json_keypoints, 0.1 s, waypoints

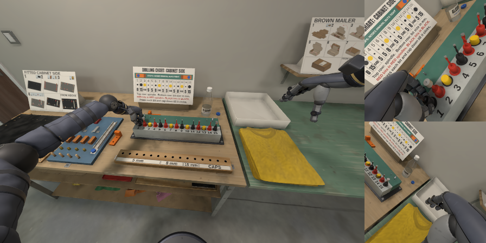R 477 -400 338, 0 0 -100, 98 17 0, 96, tips 15 -12 123, 21 106 124, 4 106 125, -13 107 122, -28 104 102. L 677 254 95, 2 -1 -100, -89 46 -2, 8, tips 17 -35 124, 17 -62 126, 4 -53 124, -13 -52 121, -28 -54 109. Base. Camera 131 -1 581, 75 0 -66, -1 -100 0
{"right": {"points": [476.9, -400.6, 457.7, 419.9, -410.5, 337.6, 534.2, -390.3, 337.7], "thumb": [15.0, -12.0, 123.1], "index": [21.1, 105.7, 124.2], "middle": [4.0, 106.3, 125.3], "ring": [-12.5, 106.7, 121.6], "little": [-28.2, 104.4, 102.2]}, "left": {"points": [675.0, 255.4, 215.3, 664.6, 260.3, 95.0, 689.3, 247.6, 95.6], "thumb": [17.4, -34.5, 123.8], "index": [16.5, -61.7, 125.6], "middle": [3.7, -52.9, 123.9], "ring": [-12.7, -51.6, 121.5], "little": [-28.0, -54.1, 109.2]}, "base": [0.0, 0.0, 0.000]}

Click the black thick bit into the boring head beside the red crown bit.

{"right": {"points": [480.5, -400.0, 456.6, 423.1, -410.0, 336.7, 537.3, -389.8, 336.5], "thumb": [14.9, -12.0, 123.1]}, "left": {"points": [676.8, 253.7, 198.3, 668.0, 258.2, 78.3, 685.7, 249.0, 78.4], "thumb": [18.8, -63.5, 110.8], "index": [20.0, -40.0, 116.8], "middle": [4.3, -49.1, 122.4], "little": [-27.9, -54.5, 109.2]}}
